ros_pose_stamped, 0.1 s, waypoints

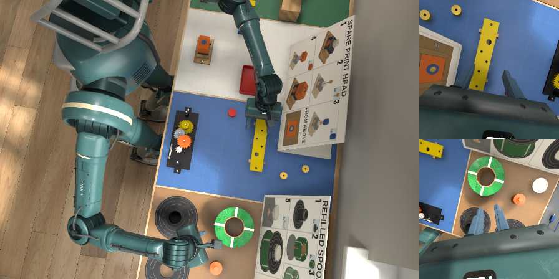R 379 -488 172, 29 17 -94, 50 -87 0, 24. L 501 -92 83, 1 -39 -92, -100 -4 1, 62. Base. Camera 382 -445 1368, -3 22 -98, 99 16 1
right_pose: {position: {x: 0.3785, y: -0.4882, z: 0.1723}, orientation: {x: -0.952, y: -0.254, z: -0.167, w: 0.045}}
right_gripper: {position: 0.0239}
left_pose: {position: {x: 0.5012, y: -0.0921, z: 0.0832}, orientation: {x: 0.706, y: -0.679, z: 0.143, w: 0.142}}
left_gripper: {position: 0.0617}
base: {forward: 0.0000, left: 0.0000, turn_left: 0.000}

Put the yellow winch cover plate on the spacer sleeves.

right_pose: {position: {x: 0.3792, y: -0.4881, z: 0.1720}, orientation: {x: -0.951, y: -0.257, z: -0.166, w: 0.049}}
left_pose: {position: {x: 0.5196, y: -0.0931, z: 0.0592}, orientation: {x: 0.700, y: -0.685, z: 0.141, w: 0.143}}
base: {forward: 0.0004, left: 0.0005, turn_left: 0.000}
